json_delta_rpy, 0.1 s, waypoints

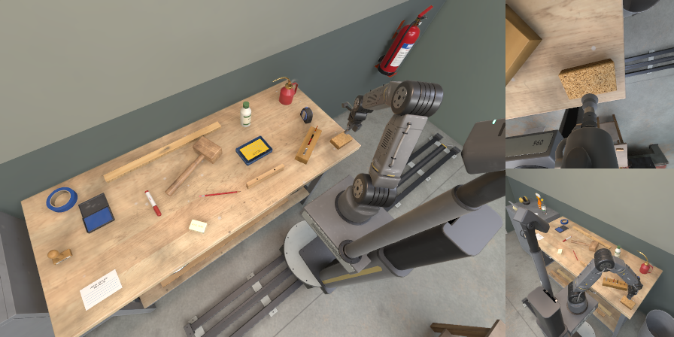R 358 -265 77, 0 0 -100, 1 -100 0, 40. Base. Camera 44 606 992, 38 -33 -86, -57 -82 6

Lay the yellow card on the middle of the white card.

{"arm": {"position": {"x": 1.4, "y": 2.6, "z": 5.6}, "rotation": {"roll": 0.1, "pitch": 0.1, "yaw": -0.5}}}
